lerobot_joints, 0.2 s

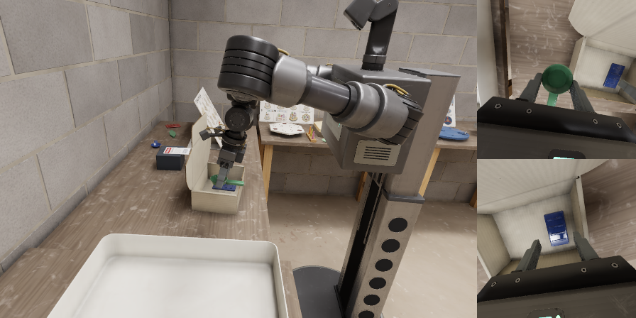R joints 100 6 -113 108 -69 -10 13, 493 -62 97, 23 -1 -97, -4 -100 0, 63. L joints 109 25 -111 123 -71 -5 4, 485 173 168, 22 0 -98, -3 -100 0, 55. Torso joints 713. Base. Camera 378 933 581, 7 -91 -41, -99 -10 5
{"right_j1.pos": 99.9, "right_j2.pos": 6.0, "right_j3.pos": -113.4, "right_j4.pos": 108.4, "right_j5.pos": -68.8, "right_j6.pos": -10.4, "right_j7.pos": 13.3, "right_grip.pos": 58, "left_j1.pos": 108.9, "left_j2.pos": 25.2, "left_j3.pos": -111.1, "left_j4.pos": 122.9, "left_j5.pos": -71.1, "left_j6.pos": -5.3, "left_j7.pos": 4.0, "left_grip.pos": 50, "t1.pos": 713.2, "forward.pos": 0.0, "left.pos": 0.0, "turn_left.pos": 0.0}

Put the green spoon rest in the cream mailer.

{"right_j1.pos": 105.9, "right_j2.pos": 9.6, "right_j3.pos": -113.2, "right_j4.pos": 117.1, "right_j5.pos": -70.1, "right_j6.pos": -7.0, "right_j7.pos": 23.2, "right_grip.pos": 68, "left_j1.pos": 107.2, "left_j2.pos": 15.3, "left_j3.pos": -111.1, "left_j4.pos": 117.0, "left_j5.pos": -69.9, "left_j6.pos": -5.4, "left_j7.pos": 8.2, "left_grip.pos": 38, "t1.pos": 712.0, "forward.pos": 0.1, "left.pos": 0.0, "turn_left.pos": 0.0}
